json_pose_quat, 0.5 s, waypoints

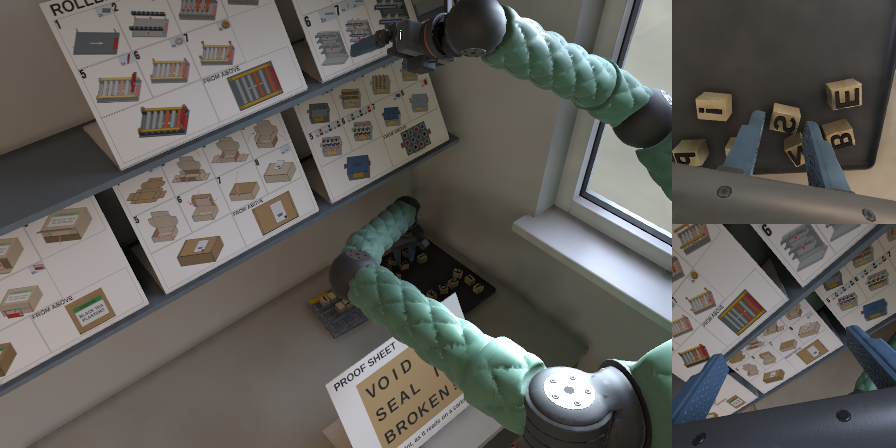R 590 440 945, 69 52 -51, 29 -84 -46, 110. L 953 294 44, 0 0 -100, -24 97 0, 36. Base. Camera -372 643 1442, 74 -8 -67, -15 -99 -5
{"right": {"position": [0.590, 0.440, 0.945], "rotation": [0.282, -0.868, -0.034, -0.408], "gripper": 0.110}, "left": {"position": [0.953, 0.294, 0.044], "rotation": [0.001, 0.121, -0.993, -0.002], "gripper": 0.036}, "base": [0.000, 0.000, 0.000]}

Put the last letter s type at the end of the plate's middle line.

{"right": {"position": [0.589, 0.440, 0.945]}, "left": {"position": [0.953, 0.295, 0.026], "rotation": [0.001, 0.121, -0.993, -0.001], "gripper": 0.004}}
